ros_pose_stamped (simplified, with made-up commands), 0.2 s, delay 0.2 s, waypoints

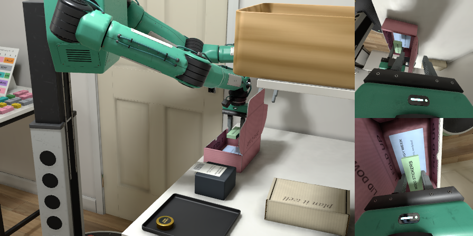R 594 138 105, 0 1 -100, -94 35 1, 39. L 717 249 216, -20 -54 -82, 94 -33 -1, 50. Base. Camera 546 -1505 749, -11 93 -34, 99 12 1
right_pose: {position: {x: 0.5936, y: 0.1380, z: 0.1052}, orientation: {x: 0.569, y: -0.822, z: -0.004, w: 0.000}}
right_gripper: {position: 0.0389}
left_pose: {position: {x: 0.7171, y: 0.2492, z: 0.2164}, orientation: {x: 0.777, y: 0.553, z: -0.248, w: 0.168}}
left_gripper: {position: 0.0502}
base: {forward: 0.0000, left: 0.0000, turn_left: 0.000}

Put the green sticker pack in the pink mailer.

right_pose: {position: {x: 0.5978, y: 0.1360, z: 0.0416}, orientation: {x: 0.569, y: -0.823, z: -0.004, w: 0.001}}
right_gripper: {position: 0.0331}
left_pose: {position: {x: 0.7172, y: 0.2487, z: 0.2166}, orientation: {x: 0.776, y: 0.557, z: -0.243, w: 0.169}}
base: {forward: -0.0001, left: 0.0000, turn_left: 0.001}
